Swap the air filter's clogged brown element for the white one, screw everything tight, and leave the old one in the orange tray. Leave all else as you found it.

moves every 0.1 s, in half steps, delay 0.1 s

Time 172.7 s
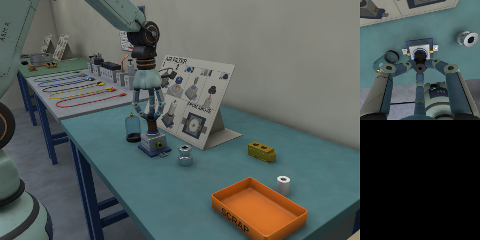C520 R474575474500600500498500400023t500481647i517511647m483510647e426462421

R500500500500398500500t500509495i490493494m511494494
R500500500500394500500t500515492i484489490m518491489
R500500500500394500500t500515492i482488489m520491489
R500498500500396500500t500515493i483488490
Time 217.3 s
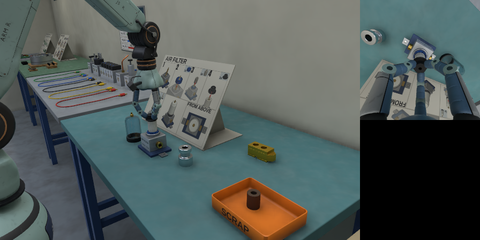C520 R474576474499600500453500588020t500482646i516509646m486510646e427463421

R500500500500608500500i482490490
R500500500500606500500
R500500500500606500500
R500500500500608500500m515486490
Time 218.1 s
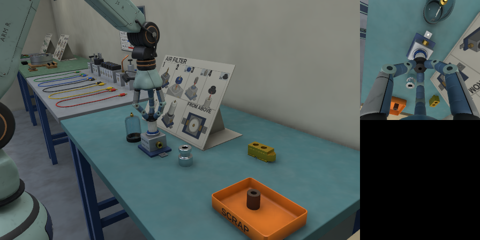C520 R474576474499600499591501541020t500482646i516510646m485510646e427463421

R500500500502608499500
R500500500500606500500
R501500502501608502500
R501500502500602500500
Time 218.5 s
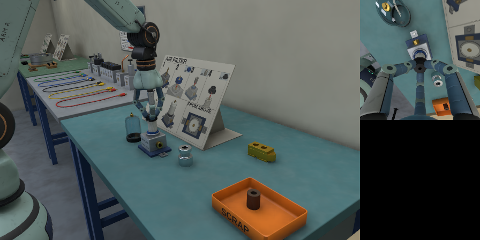C520 R474576474500600500593500462020t500482646i515510646m485510646e427463421

R500500500500578500500
R500500500500550500500
R500500500500538500500t500514494i486490492m513487491
R500500500500534500500t500512495i489492494m510488493
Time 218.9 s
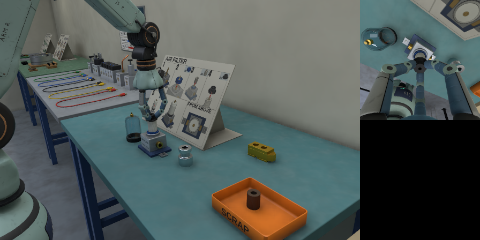C520 R474576474499600500555500417020t500482646i515510646m485509646e427463421

R500500500500534500500
R500500500500536500500i489492494
R500500500500536500500m511489493
R500500500500534500500
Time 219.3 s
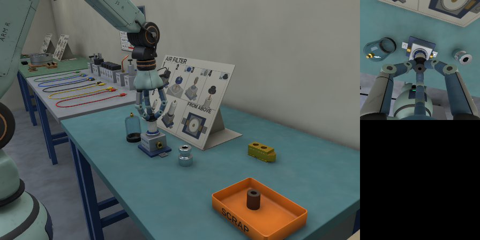C520 R474576474499600500531500405020t500482647i515509646m484509646e427462421

R501500502498534501500
R501500502498536501500
R500500500500536500500
R500500500500534500500t500514494i487491493m513488492
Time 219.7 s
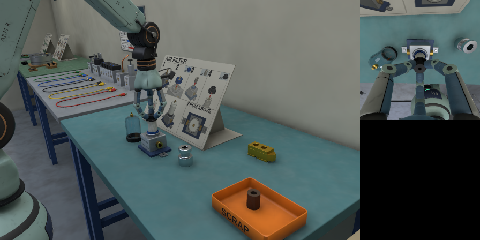C520 R474576474499600500504500400020t500482647i515509646m484509646e427463421

R500500500500536500500t500513494i489492494m511489493
R500500500500536500500
R500500500500536500500
R501500502500534500500
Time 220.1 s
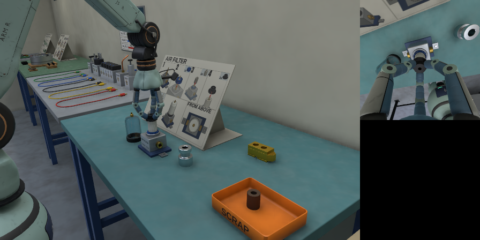C520 R474576474499600500477500403020t500482647i515509646m484509646e427463421

R501500502500534500500
R500500500500534500500
R500500500500520500500t500514494i488490493m513488492
R500500500500506500500t500515493i487490492m514487491
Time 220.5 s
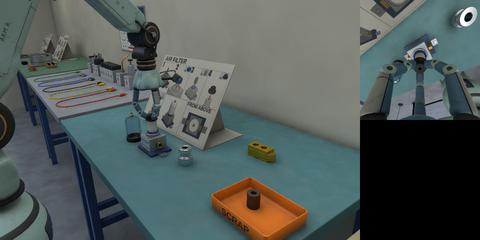C520 R474576474499600500452500412020t500482647i515509646m484509646e427463421

hold
hold
R501500502500498500500t500508497i493495497m507493496
R501500502500492500500t500500501i500500501m501500500
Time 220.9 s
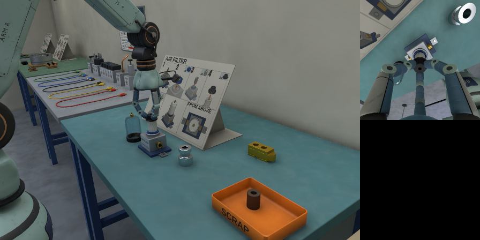C520 R474576474499600500450500413020t500482647i516509646m484509646e427462421

R500500500500482500500t500498500i502501500m498501500
R500500500500470500500t500496500i504502500m496502500
R500500500500440500500t500493499i505502499m495503499
R500500500500408500500i505502500m495503500
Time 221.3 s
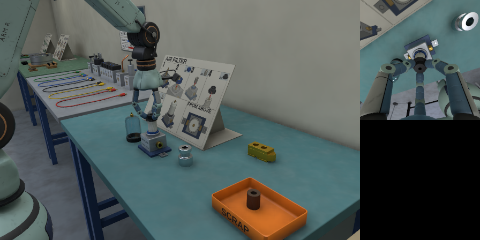C520 R474576474499600500468500405026t500479647i518511646m481510647e427462421

R500500500500396500500t500497499i503501500m497502500
R500500500500394500500
R500500500500394500500t500501500
R500500500500394500500
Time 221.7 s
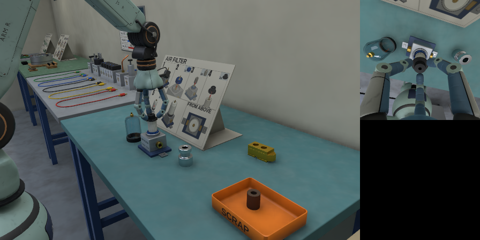C520 R474576474499600500544500410034t500475646i522512646m478513646e427463421

R500500500500392500500
R500500500502394499500
R500500500502394499500
R500500500500394500500
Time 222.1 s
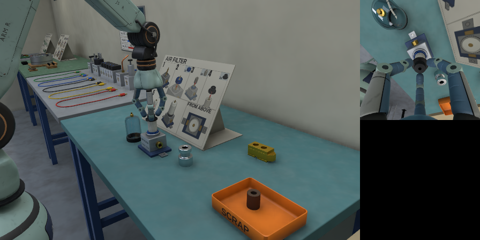C520 R474576474499600500596501471034t500475647i522512646m478513646e427463421

R500500500500392500500
R500500500500392500500
R500500500500392500500
R500500500500394500500
